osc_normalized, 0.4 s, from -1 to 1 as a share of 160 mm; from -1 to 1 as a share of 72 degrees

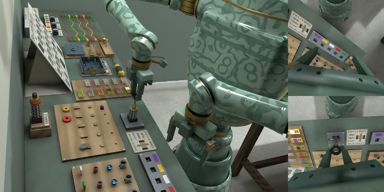R 319 -212 129, 0 -1 -100, 24 97 -1, 32. L 407 92 145, 0 0 -100, 1 100 0, 110. Base. Camera 934 341 688, -64 -53 -56, -71 69 15

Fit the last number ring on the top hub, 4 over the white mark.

[-0.004, 0.004, -0.216, 0.000, 0.000, 0.000, 1.00, 0.000, 0.000, 0.000, 0.000, 0.000, 0.000, -1.00, 0.000, 0.000, 0.000]
